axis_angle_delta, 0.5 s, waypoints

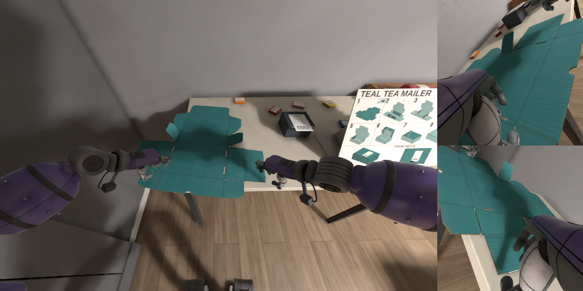R 423 -178 29, 9 8 -99, 75 65 12, 28, tips 16 17 106, 16 76 108, 6 44 75, -10 40 66. L 450 227 30, 8 -9 -99, -65 75 -12, 28, tips 16 -17 107, 16 -77 107, 6 -43 74, -10 -40 66. Base. Head 0 50. Camera 166 -1 521, 64 0 -77, 0 -100 0

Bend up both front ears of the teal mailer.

right position: -0.2 8.1 -2.3; rotation: -0.02 -0.07 -1.00 3.1; thumb: 0.0 0.0 0.0; index: 0.0 0.0 0.1; middle: 0.0 0.1 0.0; ring: -0.1 0.0 0.0
left position: 2.0 7.1 -2.4; rotation: -0.03 0.02 -1.00 3.2; gripper: 2.8; thumb: 0.0 0.0 0.0; index: 0.0 0.0 0.0; middle: 0.0 0.0 0.0; ring: 0.0 0.0 -0.1
base: 0.0 0.0 0.0
